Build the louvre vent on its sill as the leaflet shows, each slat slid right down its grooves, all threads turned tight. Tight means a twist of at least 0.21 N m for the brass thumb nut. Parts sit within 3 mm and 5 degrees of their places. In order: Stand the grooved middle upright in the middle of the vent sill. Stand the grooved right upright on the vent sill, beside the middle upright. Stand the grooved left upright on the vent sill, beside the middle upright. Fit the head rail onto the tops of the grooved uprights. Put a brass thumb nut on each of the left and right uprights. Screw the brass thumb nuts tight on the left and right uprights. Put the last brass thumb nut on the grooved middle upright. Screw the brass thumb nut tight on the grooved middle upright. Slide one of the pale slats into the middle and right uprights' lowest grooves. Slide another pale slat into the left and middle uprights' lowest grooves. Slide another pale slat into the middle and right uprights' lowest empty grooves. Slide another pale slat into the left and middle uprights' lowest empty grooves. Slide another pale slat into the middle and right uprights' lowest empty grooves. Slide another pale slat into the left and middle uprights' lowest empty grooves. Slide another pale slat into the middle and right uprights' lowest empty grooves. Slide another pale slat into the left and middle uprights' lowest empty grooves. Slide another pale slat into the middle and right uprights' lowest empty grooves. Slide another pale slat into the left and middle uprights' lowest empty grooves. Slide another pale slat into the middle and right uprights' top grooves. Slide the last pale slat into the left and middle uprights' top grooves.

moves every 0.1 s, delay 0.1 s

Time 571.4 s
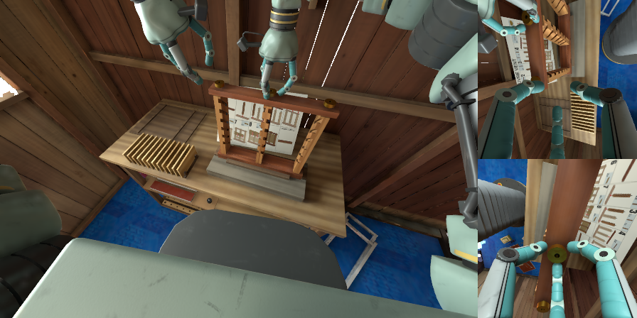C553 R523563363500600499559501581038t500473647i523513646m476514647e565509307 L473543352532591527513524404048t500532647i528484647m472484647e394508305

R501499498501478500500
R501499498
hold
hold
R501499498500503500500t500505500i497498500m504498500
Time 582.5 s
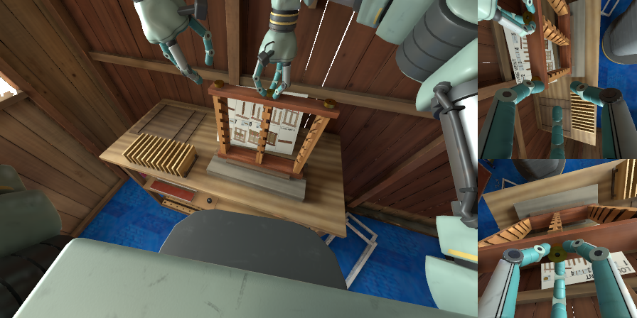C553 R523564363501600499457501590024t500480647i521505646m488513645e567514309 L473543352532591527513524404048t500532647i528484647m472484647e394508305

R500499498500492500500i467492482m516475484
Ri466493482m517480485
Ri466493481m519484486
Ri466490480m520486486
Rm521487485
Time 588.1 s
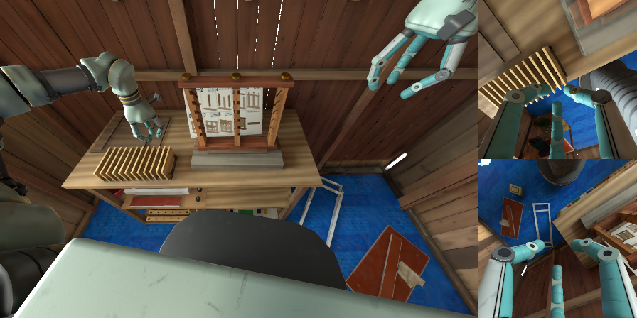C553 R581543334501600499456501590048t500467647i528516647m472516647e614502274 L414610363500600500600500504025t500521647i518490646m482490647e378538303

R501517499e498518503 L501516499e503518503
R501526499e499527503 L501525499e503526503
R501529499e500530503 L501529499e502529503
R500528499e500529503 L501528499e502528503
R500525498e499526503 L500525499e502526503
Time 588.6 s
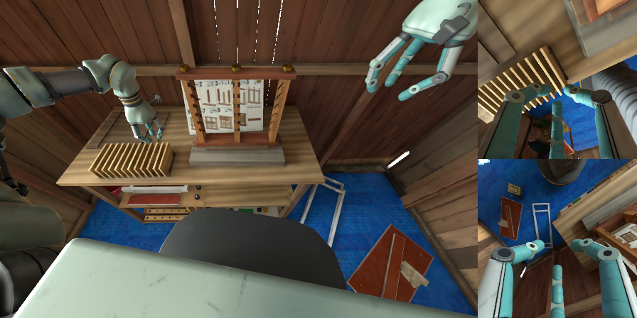C553 R581545334501600499456501590048t500467647i528516647m472516647e615502275 L414611363500600500600500504025t500521647i518490646m482490647e378538303

R501523498e498524502 L500522498e502524502
R501523498e498524502 L500522498e502524502
R501523498e498525502 L501522499e502525503
R500523498e498526503 L501523499e503526503
R500522499e498525503 L501522499e502525503
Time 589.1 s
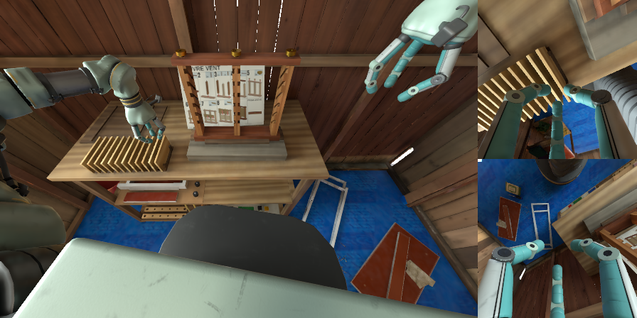C553 R581545334501600500456501590048t500467647i528516647m472516647e615502275 L414611363500600500600500504025t500521647i518490646m482490647e378538303

R500518499e496522502 L500518499e502522502
R501511499e496514502 L500510499e502515502
Re496507502
R500499498
R500499498
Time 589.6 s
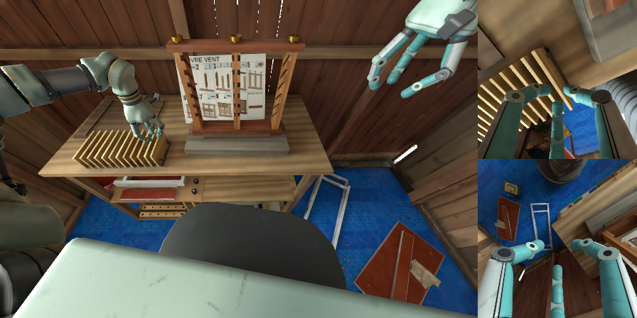C553 R581543334501600500456501590048t500467647i528516647m472516647e614502275 L414609363500600500600500504025t500521647i518490646m482490647e378538303

hold
hold
L500507499
L499516499
L498522500
L498522500
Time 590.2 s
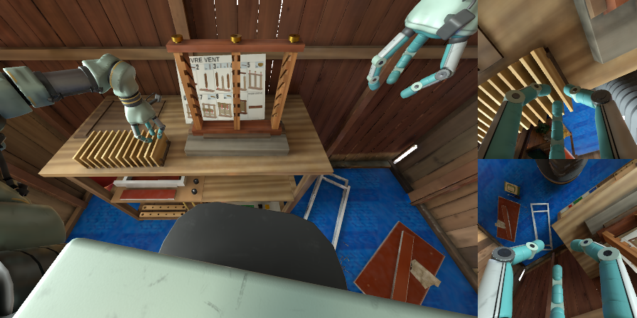C553 R581543334501600500456501590048t500467647i528516647m472516647e614502275 L414612363500600500600500504025t500521647i518490646m482490647e378539303

L499519500
L500516499
hold
L501503498
hold
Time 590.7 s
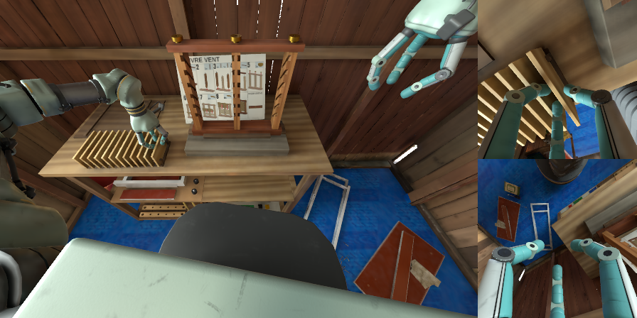C553 R581543334501600499456501590048t500467647i528516647m472516647e614502275 L413620363500600500600500504025t500521647i518490646m482490647e379543304

hold
L500499499
hold
hold
L500499499
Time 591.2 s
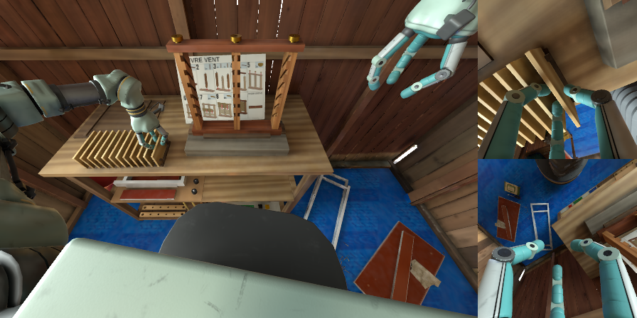C553 R581543334501600500456501590048t500467647i528516647m472516647e614502275 L413621363500600500600500504025t500521647i518490646m482490647e378544304

L500499500
hold
hold
hold
Lt500496501m504502500
Li497502500
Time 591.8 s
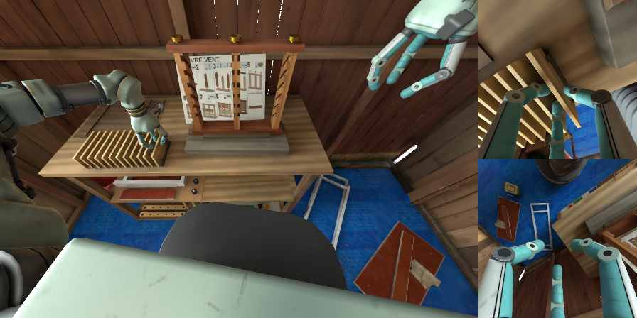C553 R581543334501600499456501590048t500467647i528516647m472516647e614502275 L413621364500600500600500504025t500521647i518490646m482490647e379544304

Lt500496501m504502500
Lt500495500i497502500
Lt500494500i497502501
L500498498t500493499
Lt500492498i498501500
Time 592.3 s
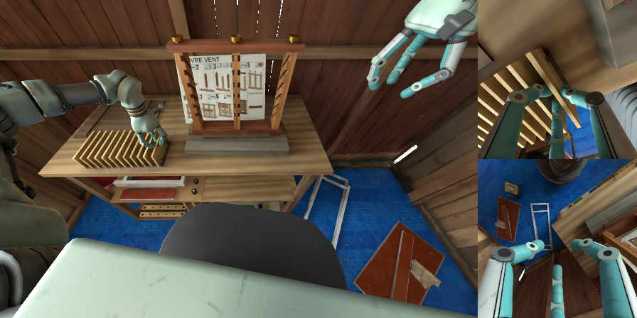C553 R581543334501600499456501590048t500467647i528516647m472516647e614502275 L413621363500600500600500504015t500514648i515492647m486492647e379544304

Lt500491497i498502499m501502499
Lt500489495i498503498m501504498
Lt500488494m501506498
Lt500487493i499505498m502508497
Lt500487493i499507498
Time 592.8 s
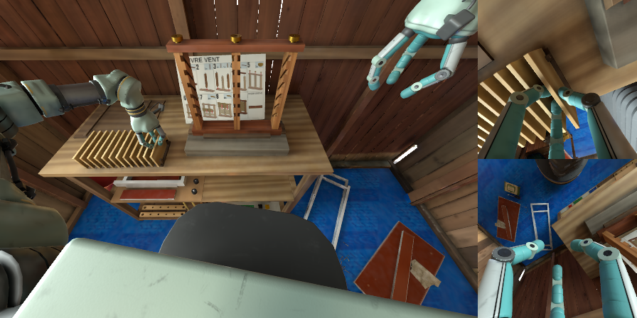C553 R581543334501600499456501590048t500467647i528516647m472516647e614502275 L413621363500600500600500504013t500510648i514490647m486490647e378544304

hold
L500497499
L500487499
L501476499
L508465497501502500500
L518461495502504500500
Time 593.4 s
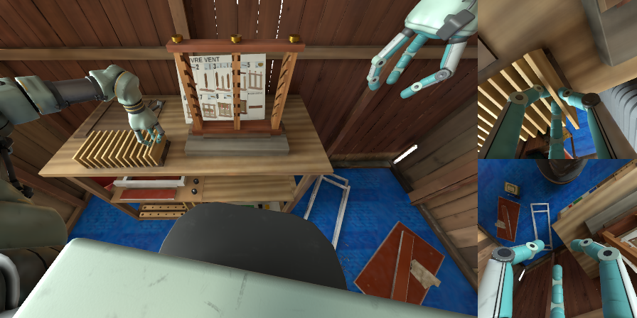C553 R581543334501600499456501590048t500467647i528516647m472516647e614502275 L413616363500600500600500504013t500509647i514490647m486490647e378542304

L535465491505509501500
L550473487507515501500
L559480484510521502500
L562483483512524503500
L563483484514527504500
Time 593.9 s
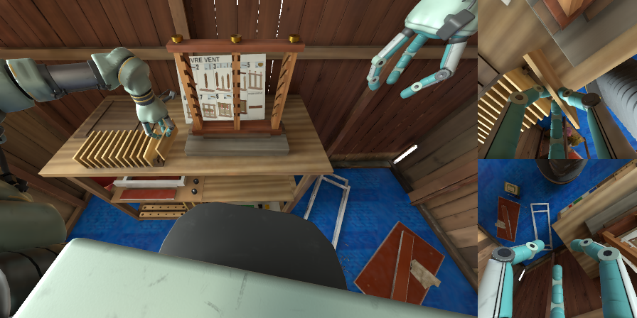C553 R581543334501600499456501590048t500467647i528516647m472516647e614502275 L431604359499600510599502484013t500509647i514490647m486490646e380536305

L563483485515529505500e526483520
L563483487515531507500
L563484490516531509500
L563484493516531511500
L563484497516531512500
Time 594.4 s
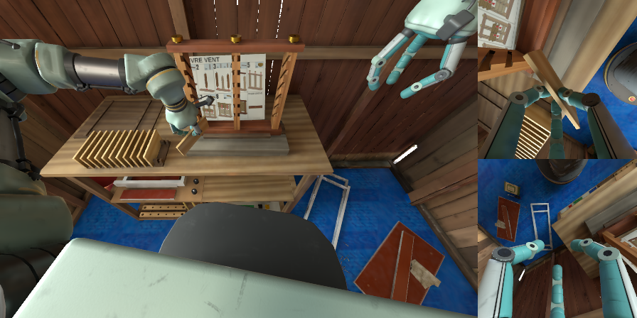C553 R581543334501600499456501590048t500467647i528516647m472516647e614502275 L459597355499594534580521444013t500509647i514490647m486490646e392528314

L563483501516531514500
L563483504516530515500
L562484507516528516500
L561484510516526517500
L561484512515523517500
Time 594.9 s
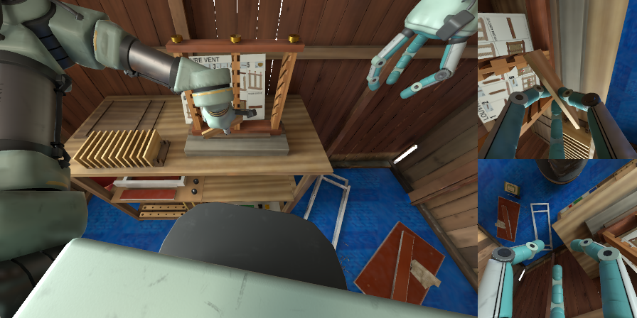C553 R581543334501600499456501590048t500467647i528516647m472516647e614502275 L485590357499584554545549425013t500509647i514490647m486490646e419517324

L561484513513521516500
L559484512511517515500
L553486512510514513500
L539493512507509508500
L523500512504505504500
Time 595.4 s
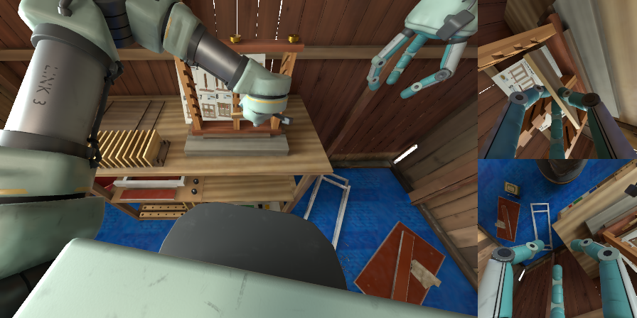C553 R581543334501600500456501590048t500467647i528516647m472516647e614502275 L513583364498571570504570429013t500509647i514490647m486490646e450508325

L508503509
hold
hold
hold
hold
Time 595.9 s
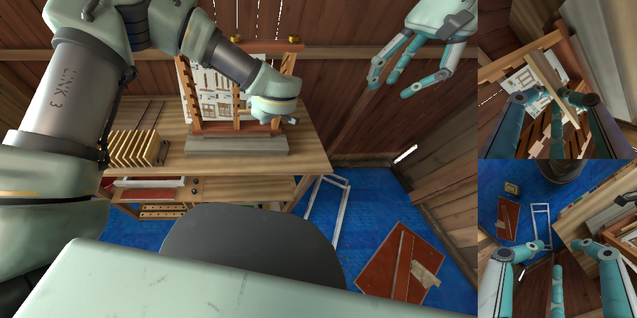C553 R581543334501600499456501590048t500467647i528516647m472516647e614502275 L518584367499569572501572431013t500509647i514490647m486490646e456510325

hold
hold
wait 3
L498501503501500500500
L497505508502500500500
L497508511
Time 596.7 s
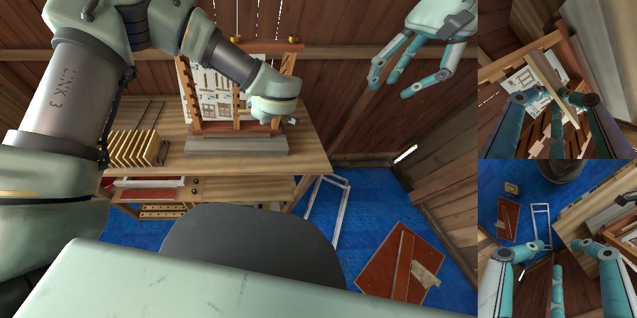C553 R581543334500600500456501590048t500467647i528516647m472516647e614502275 L517584367499569572501572431013t500509647i514490647m486490646e456510325

L498508511502500499500
L498509510
L498510510
L498513511
L499515513
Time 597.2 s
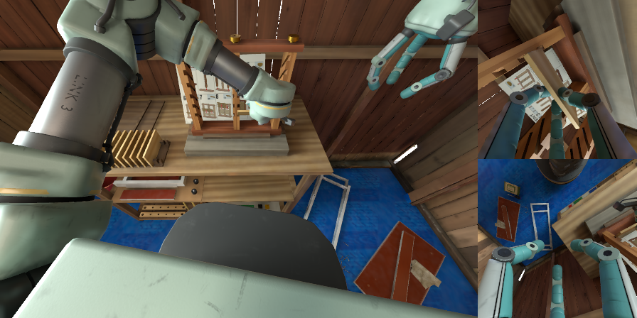C553 R581543334500600500456501590048t500467647i528516647m472516647e614502275 L517588372499568574501574432013t500509647i514490647m486490647e456514327

L498519516
L498519518
L498519518
L498515516
L498509510
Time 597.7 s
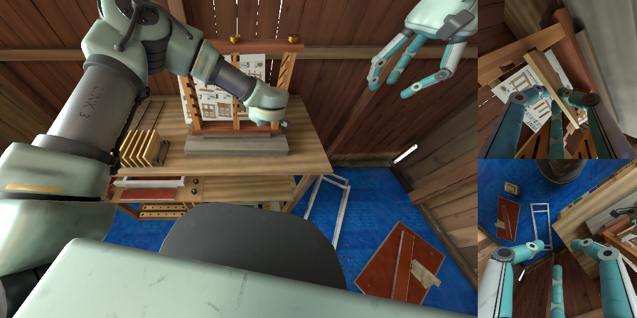C553 R581543334500600500456501590048t500467647i528516647m472516647e614502275 L517597380499568574502574432013t500509647i514490647m486490646e457521329

L498504504
hold
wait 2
L498499500t500494497i500501500m501504499
Lt500501500i499500500m500501500
Lt500502500i501499500m498499500
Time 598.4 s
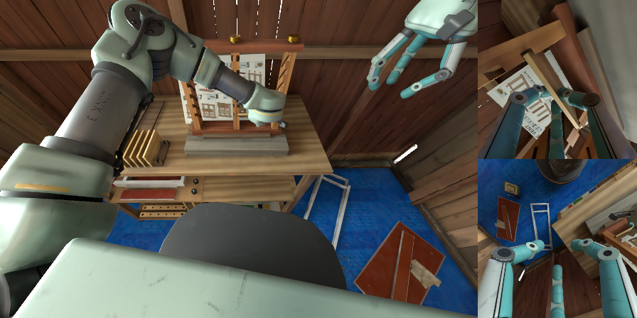C553 R581543334500600500456501590048t500467647i528516647m472516647e614502275 L517600383499567574502574433013t500509647i514490647m487490646e457524330

L499498498t500502500i503499500m497499500
L499490490t500503500i504499500m496498500
L498482481t500510499i506498499m493497500
L487477472499499498500t500509499m493498500
L471481469497496496500t500506499i502500499m497500500
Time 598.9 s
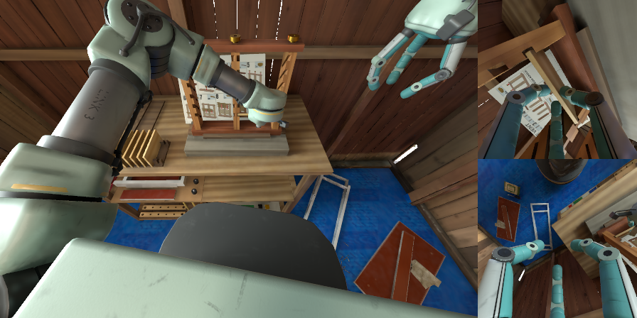C553 R581543334501600499456501590048t500467647i528516647m472516647e614502274 L517597380499567574502574433023t500515647i518488647m483487646e457522329

L454491472493491491500i498502500m501502500
L443500476490487488500m503503500
L437506480488483485500
L436507480487480483500e427516496
L436508481485477482500
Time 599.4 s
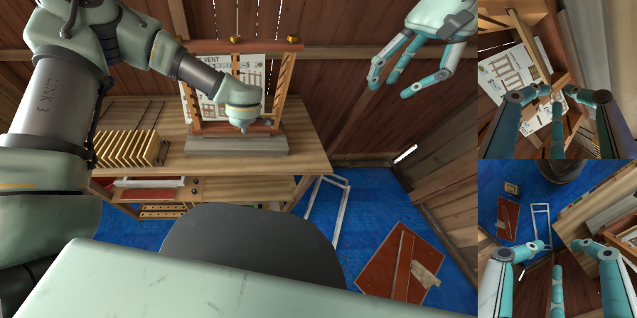C553 R581543334500600500456501590048t500467647i528516647m472516647e614502275 L498594369499575566521565427026t500521646i518489647m481489647e436517328

L435508481484475483500
L435508484484474484500
L435507487483472484500
L435508491483470485500
L434508495483469487500
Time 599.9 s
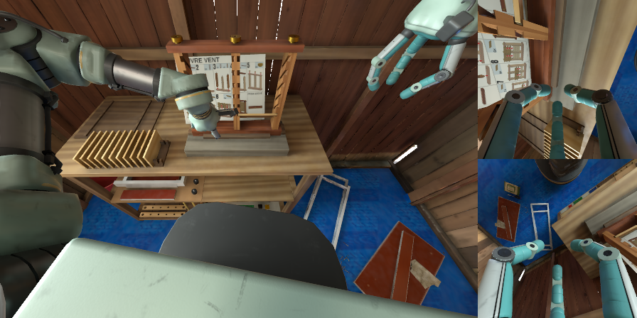C553 R581543334501600500456501590048t500467647i528516647m472516647e614502275 L470599360499588547563537431026t500521646i518489646m482490646e404526321

L434508498483469489500
L434508502483469491500
L434508505484470492500
L434509507485471494500
L434508507486473496500
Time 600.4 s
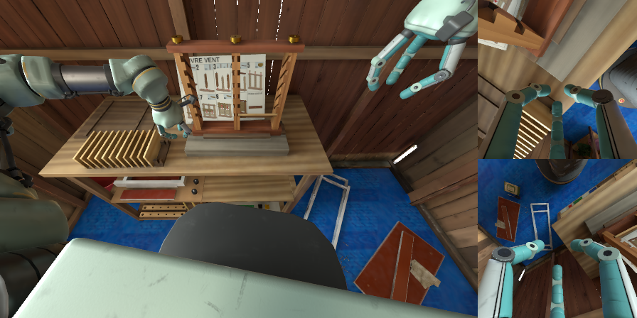C553 R581543334501600500456501590048t500467647i528516647m472516647e614502275 L440603359500598522593508464026t500521646i518489646m482490646e383534307

L435508508487475498500
L438508508489479499500
L443510507491482500500
L460515504494489500500
L479518502
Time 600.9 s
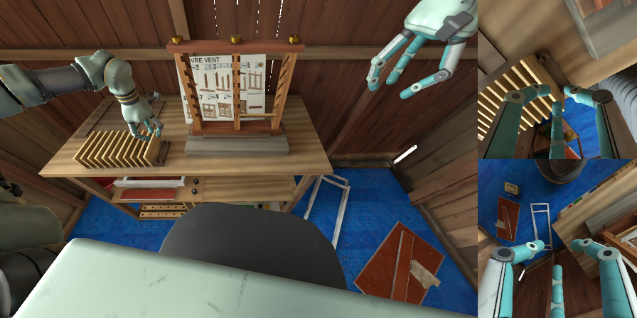C553 R581543334501600500456501590048t500467647i528516647m472516647e615502275 L414607362500600503600500496026t500521646i518489647m482490646e376538301

L494514500
hold
L501500499
hold
hold
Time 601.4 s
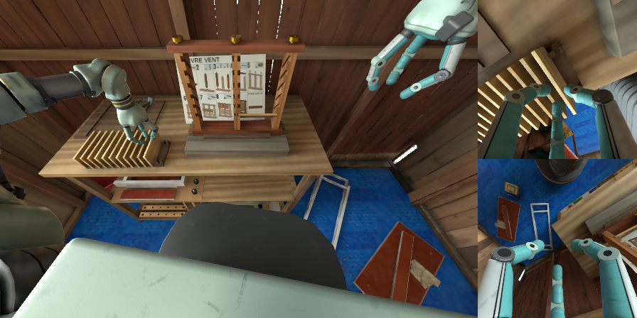C553 R581543334501600499456501590048t500467647i528516647m472516647e615502275 L406614363500600499600500503026t500521646i518489646m482490646e376541301

hold
hold
L502498499
L503498499
hold
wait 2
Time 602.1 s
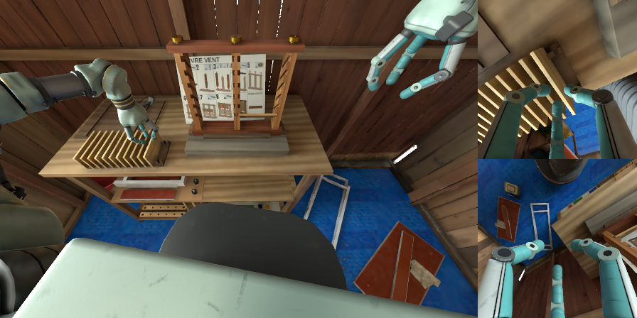C553 R581543334501600499456501590048t500467647i528516647m472516647e615502275 L407613363500600500600500503026t500521646i518489646m482490646e376541301

L501504499
L501509498501499500500
L501513498
L500513498
L500512499
L500510499
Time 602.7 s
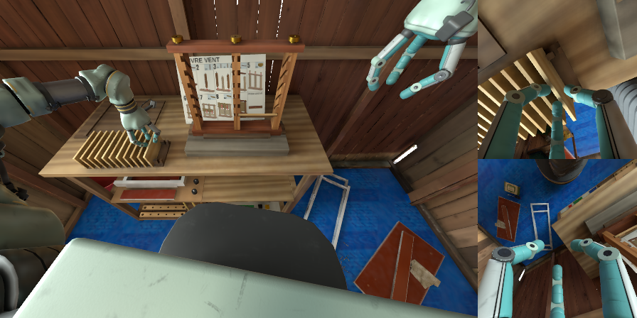C553 R581543334501600499456501590048t500467647i528516647m472516647e615502275 L407617363500600500600500504026t500521646i518489646m482490646e376542301

L501506499
hold
hold
hold
Lt500496501i497502500m503502500
hold
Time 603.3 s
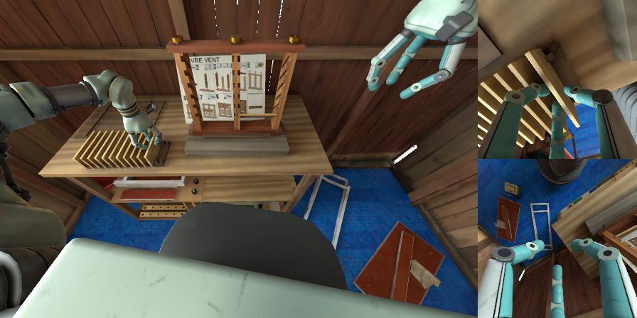C553 R581543334501600499456501590048t500467647i528516647m472516647e615502275 L407621363500600500600500504025t500521646i517489647m482490646e376544301

Lt500496501i497503500m504502500
Lt500496501i498502500m503502500
Lt500495500
Lt500494499
Lt500493499
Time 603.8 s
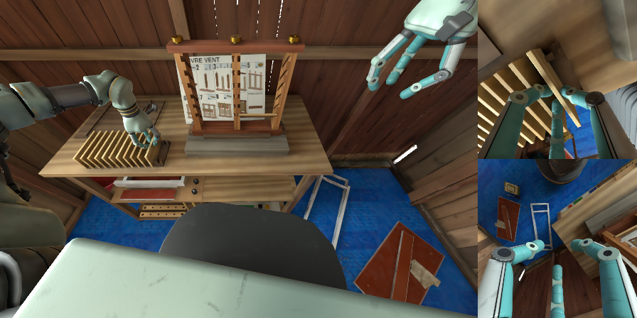C553 R581543334501600499456501590048t500467647i528516647m472516647e615502275 L407621363500600500600500504015t500515648i514492647m486492647e376544301

Lt500493499i499501500m501501500
Lt500493498i498502499
Lt500490496i497503499m502504499
Lt500488494i497505498m502505498
Lt500487493i497507498m503507497
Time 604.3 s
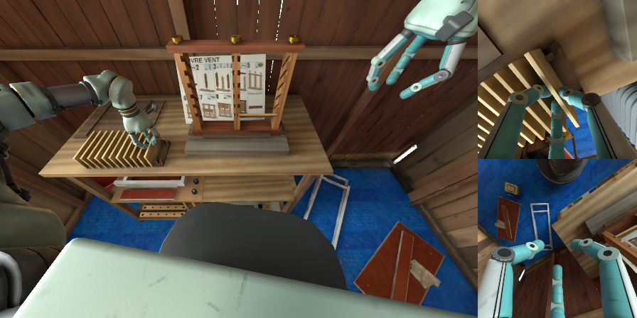C553 R581543334501600499456501590048t500467647i528516647m472516647e615502275 L407621363500600500600500504013t500510648i514490647m486490647e376544301

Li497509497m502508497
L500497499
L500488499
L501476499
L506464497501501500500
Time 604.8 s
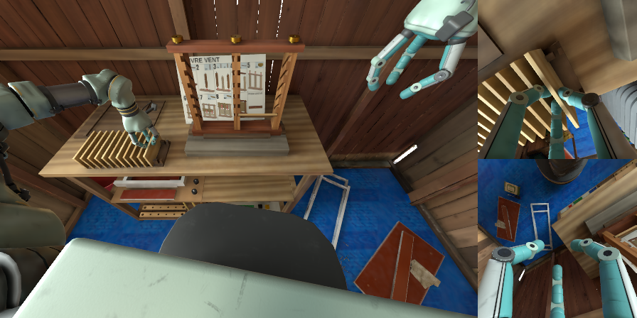C553 R581543334501600499456501590048t500467647i528516647m472516647e615502275 L407619363500600500600500504012t500509648i513491647m487490647e376544301

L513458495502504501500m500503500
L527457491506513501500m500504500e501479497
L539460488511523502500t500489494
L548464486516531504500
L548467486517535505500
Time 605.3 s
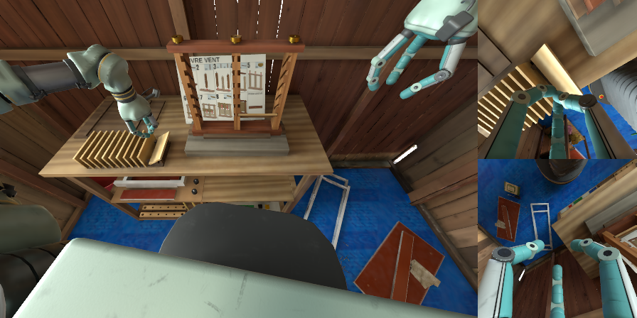C553 R581543334501600499456501590048t500467647i528516647m472516647e615502275 L417602361500600510599502486003t500500643i512496645m487494647e375536299

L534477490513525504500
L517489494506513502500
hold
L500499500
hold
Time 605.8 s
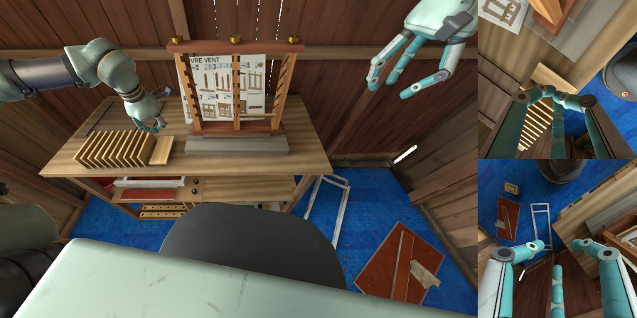C553 R581543334501600499456501590048t500467647i528516647m472516647e614502275 L428595358499597524591510460003t500500643i512496645m487494647e375532298

hold
L494506501498495499500t500504501i499497501m502500500
L486514503495490498500t500519503i506493501m495495500
L478525507489480496500t500529504i513489501m488491500
L473530509486473495500t500529503i520487501m480488500
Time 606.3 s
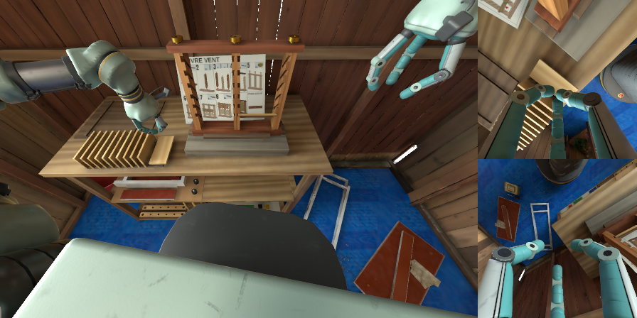C553 R581543334501600500456501590048t500467647i528516647m472516647e614502275 L424598359500598520594507467014t500512645i515492646m485492647e375534298

L471535510485470496500t500528501i523486500m477487500
L473536509487474498500t500528500i524486500m476486500
L481532505491483499500t500528500i524486500m476486500
L491525501496492500500
L498514499t500509499i509495499
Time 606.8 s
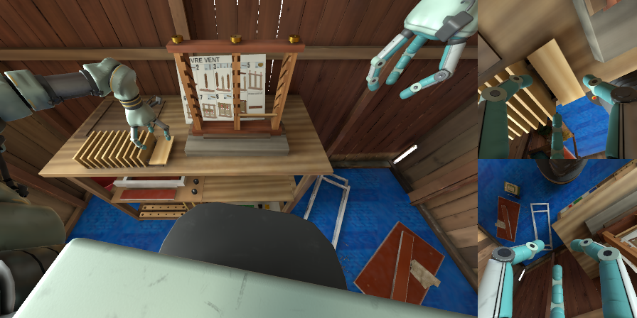C553 R581543334501600499456501590048t500467647i528516647m472516647e615502275 L414614362501600500600499503097t500558647i549472648m451472647e378540302

hold
hold
hold
hold
L499505499
L498511499
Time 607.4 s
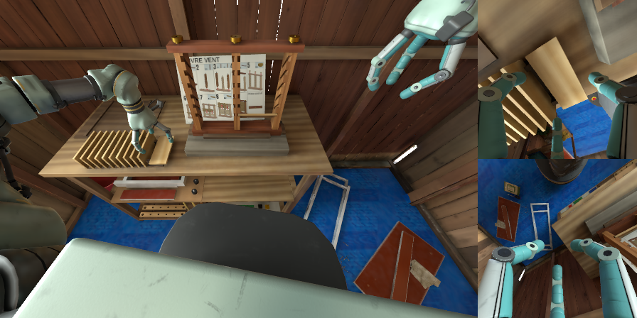C553 R581543334501600500456501590048t500467647i528516647m472516647e615502275 L413617363500600500600500503109t500563646i554469647m446469647e378542303

L497516499
L497515499
L498513500
L499510499
hold
